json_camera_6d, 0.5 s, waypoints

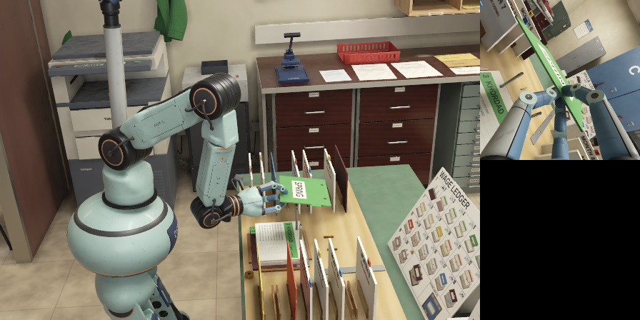R 130 107 1703, 89 -15 43, 41 -12 -90, 0, tips 0 -5 145, 9 5 145, -5 4 146. Base. Camera 1058, -5 -90 -44
{"arm": {"position": [0.130, 0.107, 1.703], "rotation": [-0.185, -0.982, 0.046, 0.413, -0.120, -0.903], "gripper": 0.000, "thumb": [0.000, -0.005, 0.145], "index": [0.009, 0.005, 0.145], "middle": [-0.005, 0.004, 0.146]}, "base": [0.000, 0.000, 0.000]}

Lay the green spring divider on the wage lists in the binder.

{"arm": {"position": [0.060, 0.190, 1.715], "rotation": [-0.284, -0.957, -0.059, 0.435, -0.074, -0.897], "gripper": 0.022, "thumb": [0.000, 0.014, 0.132], "index": [-0.015, -0.009, 0.125], "middle": [0.022, -0.013, 0.123]}, "base": [0.000, 0.000, 0.000]}
